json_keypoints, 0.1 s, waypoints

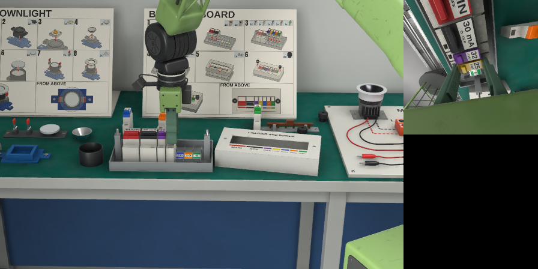R 885 169 53, 0 0 -100, 88 -48 0, 44. Base. Camera -426 755 744, 81 -41 -43, -45 -89 0
{"arm": {"points": [884.7, 169.1, 172.9, 856.9, 184.3, 52.8, 913.2, 153.7, 53.0]}, "base": [0.0, 0.0, 0.000]}

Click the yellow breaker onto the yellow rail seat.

{"arm": {"points": [884.3, 168.6, 170.9, 861.5, 181.4, 50.8, 908.3, 155.9, 51.0]}, "base": [-0.2, -0.3, -0.001]}
